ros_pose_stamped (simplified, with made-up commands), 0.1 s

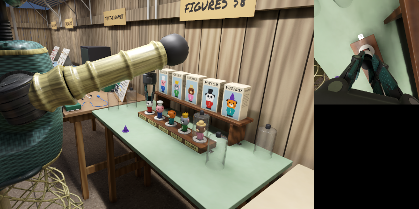R 722 115 140, 0 -1 -100, 81 -59 0, 22. Base. Camera 94 -955 505, 51 80 -32, 85 -53 2
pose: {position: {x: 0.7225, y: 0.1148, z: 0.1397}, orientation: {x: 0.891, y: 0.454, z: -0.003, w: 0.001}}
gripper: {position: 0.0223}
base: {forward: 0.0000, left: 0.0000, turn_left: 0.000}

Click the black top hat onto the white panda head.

pose: {position: {x: 0.7227, y: 0.1146, z: 0.1365}, orientation: {x: 0.891, y: 0.454, z: -0.003, w: 0.001}}
gripper: {position: 0.0126}
